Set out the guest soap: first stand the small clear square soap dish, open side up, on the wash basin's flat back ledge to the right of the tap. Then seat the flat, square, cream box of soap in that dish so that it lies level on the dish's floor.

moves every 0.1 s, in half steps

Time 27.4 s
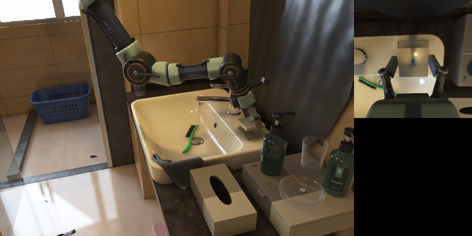C527 R567635501539591511526500403074e469584508

R518530505
R508530502
R503526501
R500518500
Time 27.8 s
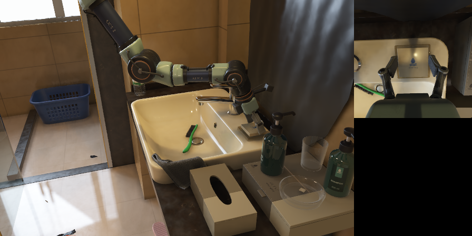C527 R569642501539591511526500403074e471582508

R500512500
R500506500
hold
hold
R500504500500500500518
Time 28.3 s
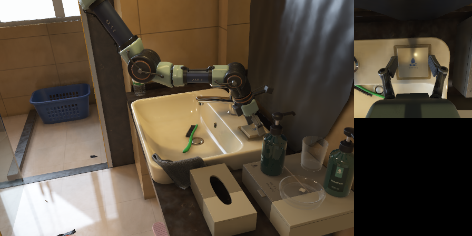C527 R569643501539591511526500403074e471582508

hold
hold
hold
hold
hold
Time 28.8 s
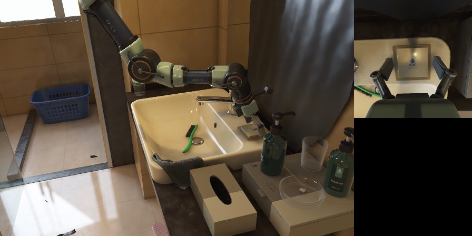C527 R569644501539591511526500403092e472582508

R500490500
R500474500
R493452497
R485430496
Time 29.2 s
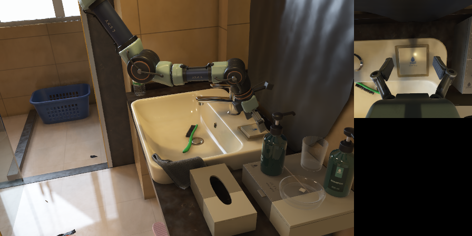C527 R569638501540591511526500403092e470583508

R474420493
R467420491
R463430488
R464448490
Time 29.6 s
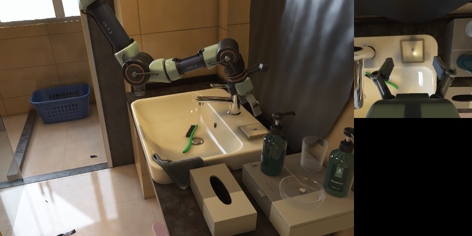C527 R562621499540591510526500403092e466585508

R471464493
R479476495
R488488496
R494496499
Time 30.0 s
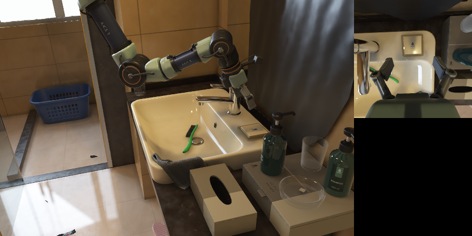C527 R557615498540591511526500403092e463586508

hold
hold
hold
hold
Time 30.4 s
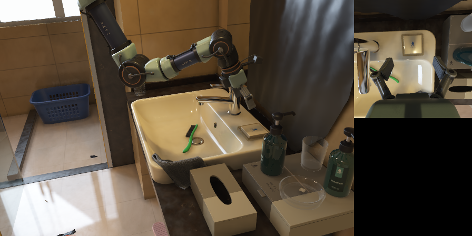C527 R557615498539591511526500403092e464586508

hold
hold
hold
hold
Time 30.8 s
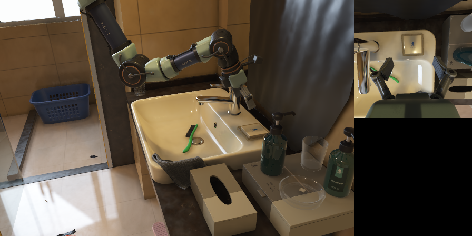C527 R557615498539591511526500403092e464586508

done
